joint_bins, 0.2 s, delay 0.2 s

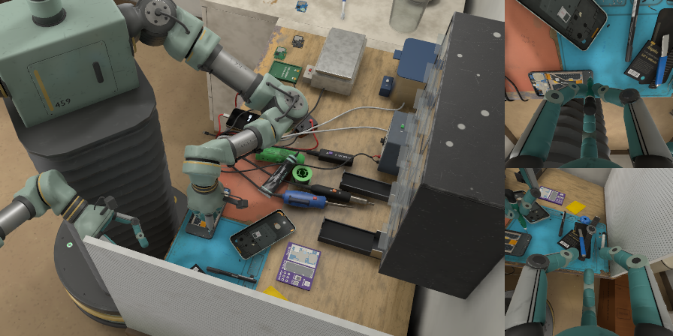R joints 78 31 -126 142 15 -94 -131, 411 -30 141, 71 50 -50, 49 -86 -15, 36, tips 0 -26 146, 23 13 147, -22 12 146. L joints 55 39 -66 125 116 -133 -73, 386 165 100, 0 0 -100, 95 -32 0, 6, tips 0 14 146, 9 -5 147, -8 -3 146. Torso joints 376. Base. Camera 1015 -79 1259, -50 29 -82, 48 87 1

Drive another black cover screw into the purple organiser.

128 128 128 128 128 128 128 64 128 128 128 128 128 128 128 128 128 121 124 139 126 138 110 50 63 128 128 128 128 128 128 128 128 128 128 128 128 128
